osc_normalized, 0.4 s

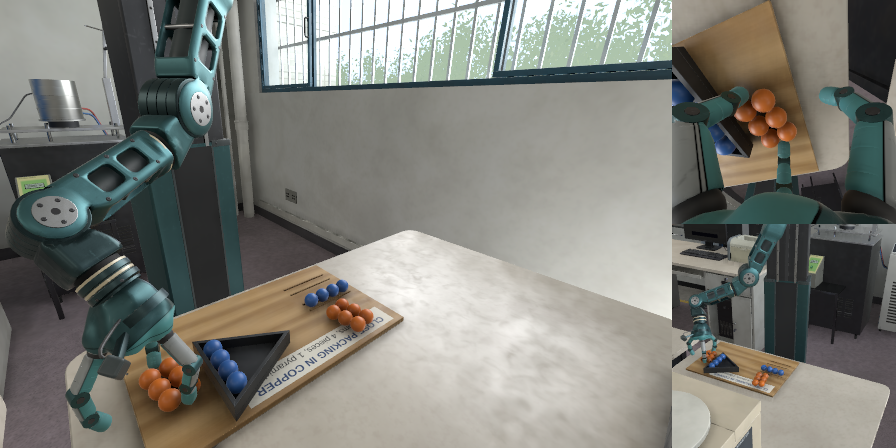R 274 -332 35, 0 0 -100, -90 -44 0, 93, tips 0 -54 153, 47 27 152, -48 28 153. Base. Camera 656 -467 396, -51 79 -35, 84 55 1

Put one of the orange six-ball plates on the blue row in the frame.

[-0.001, 0.002, -0.008, 0.000, 0.000, 0.000, 0.07, 0.000, 0.025, 0.000, -0.020, -0.012, 0.000, 0.017, -0.010, 0.000, 0.000, 0.000, 0.000]
